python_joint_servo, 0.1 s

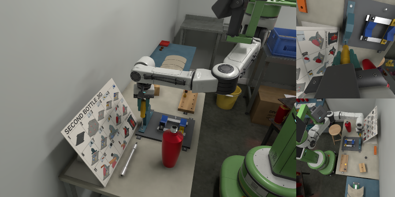R joints -78 79 93 81 -79 -85 66, 770 295 167, 0 0 -100, -94 -34 0, 27. Torso joints 496. Base. Camera 530 1092 797, 22 -79 -57, -96 -29 4
arm.servo_j([-1.354, 1.377, 1.622, 1.419, -1.384, -1.489, 1.152])
arm.gripper.move(0.027)
torso.move(0.496)
base.move(0.000, 0.000, 0.000)

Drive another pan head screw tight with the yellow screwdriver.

arm.servo_j([-1.354, 1.377, 1.617, 1.416, -1.390, -1.499, 1.130])
arm.gripper.move(0.000)
